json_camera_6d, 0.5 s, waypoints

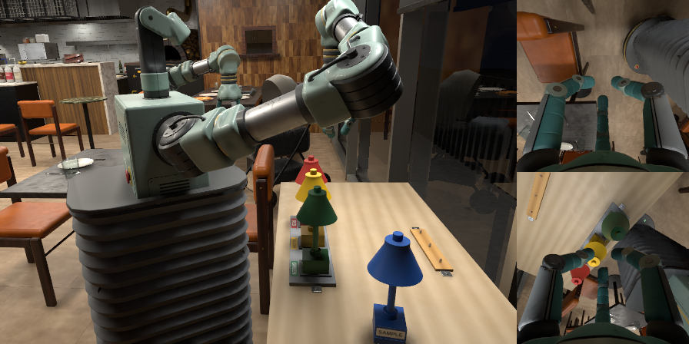R 176 -98 851, 3 94 33, -100 5 -3, 30, tips 0 -23 147, 20 11 146, -19 11 146. L -104 -188 1409, 3 95 32, 40 28 -87, 29, tips 0 23 146, 20 -11 146, -19 -11 146. Base. Camera 559, -3 -95 -32
{"right": {"position": [0.176, -0.098, 0.851], "rotation": [0.046, 0.326, -0.944, -0.998, 0.048, -0.033], "gripper": 0.030, "thumb": [0.000, -0.023, 0.147], "index": [0.020, 0.011, 0.146], "middle": [-0.019, 0.011, 0.146]}, "left": {"position": [-0.104, -0.188, 1.409], "rotation": [0.916, -0.156, 0.369, 0.399, 0.281, -0.873], "gripper": 0.029, "thumb": [0.000, 0.023, 0.146], "index": [0.020, -0.011, 0.146], "middle": [-0.019, -0.011, 0.146]}, "base": [0.000, 0.000, 0.000]}

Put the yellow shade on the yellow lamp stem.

{"right": {"position": [0.185, -0.076, 0.830], "rotation": [0.046, 0.320, -0.946, -0.998, 0.048, -0.032], "gripper": 0.030, "thumb": [0.000, -0.023, 0.147], "index": [0.020, 0.011, 0.146], "middle": [-0.020, 0.012, 0.146]}, "left": {"position": [-0.104, -0.188, 1.409], "rotation": [0.916, -0.154, 0.369, 0.399, 0.281, -0.873], "gripper": 0.029, "thumb": [0.000, 0.023, 0.146], "index": [0.020, -0.011, 0.146], "middle": [-0.019, -0.011, 0.146]}, "base": [0.000, 0.000, 0.000]}
